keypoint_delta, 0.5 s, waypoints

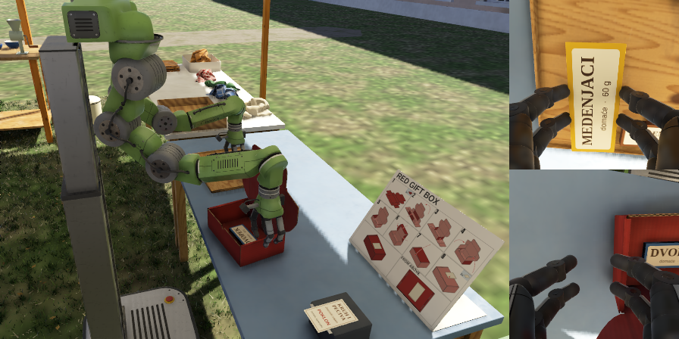R 59 723 997, 0 100 0, -49 0 87, 36, tips 18 -26 146, 18 26 147, -18 26 147, -18 -26 146. L -63 761 1613, 1 100 0, -48 0 88, 52, tips 18 34 146, 18 -34 146, -18 -34 146, -18 34 146. Base. Camera 848, 1 45 90, 100 -3 0

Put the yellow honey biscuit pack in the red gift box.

R499500499503499497498499505t500500500i500500500m500500499r500500500 L457462374532499493464499506t500486497i500520495m500520495r500480495 B500500500
